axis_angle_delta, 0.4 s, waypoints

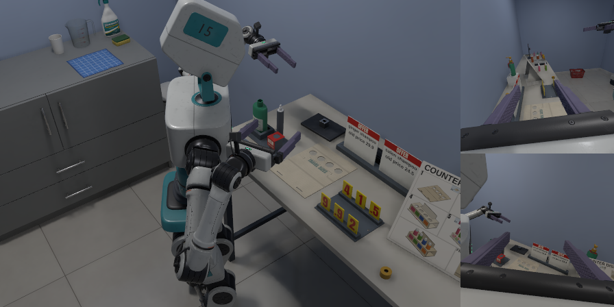R 270 -250 481, 59 81 -7, 81 -58 4, 128. L 380 344 354, 48 -86 -16, -87 -50 6, 80. Base. Camera 115 -1384 1323, 1 78 -63, 100 -5 -4

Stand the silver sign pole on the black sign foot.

right position: 0.0 0.0 0.0
left position: -12.8 -0.5 -7.4; rotation: 0.91 0.41 0.05 15.7; gripper: 5.6
base: 0.0 0.0 0.0
